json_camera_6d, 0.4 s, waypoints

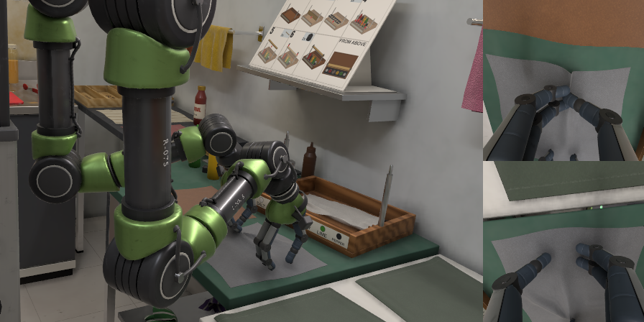R 80 206 1126, -11 95 28, -84 6 -53, 37, tips 0 -27 145, 12 27 146, -12 26 147. L -16 152 1252, -11 95 28, 85 -6 53, 0, tips 0 7 141, 12 1 142, -12 5 144. Base. Camera 532, 10 -95 -28
{"right": {"position": [0.080, 0.206, 1.126], "rotation": [0.525, 0.296, -0.798, -0.844, 0.063, -0.532], "gripper": 0.037, "thumb": [0.000, -0.027, 0.145], "index": [0.012, 0.027, 0.146], "middle": [-0.012, 0.026, 0.147]}, "left": {"position": [-0.016, 0.152, 1.252], "rotation": [-0.524, -0.294, 0.799, 0.845, -0.062, 0.531], "gripper": 0.000, "thumb": [0.000, 0.007, 0.141], "index": [0.012, 0.001, 0.142], "middle": [-0.012, 0.005, 0.144]}, "base": [0.000, 0.000, 0.000]}

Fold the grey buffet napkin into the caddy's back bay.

{"right": {"position": [0.080, 0.213, 1.128], "rotation": [0.525, 0.296, -0.798, -0.845, 0.064, -0.532], "gripper": 0.037, "thumb": [0.000, -0.028, 0.145], "index": [0.012, 0.027, 0.146], "middle": [-0.012, 0.026, 0.146]}, "left": {"position": [-0.017, 0.152, 1.251], "rotation": [-0.524, -0.294, 0.799, 0.845, -0.062, 0.531], "gripper": 0.000, "thumb": [0.000, -0.005, 0.135], "index": [0.012, 0.006, 0.139], "middle": [-0.012, 0.017, 0.137]}, "base": [0.000, 0.000, 0.000]}
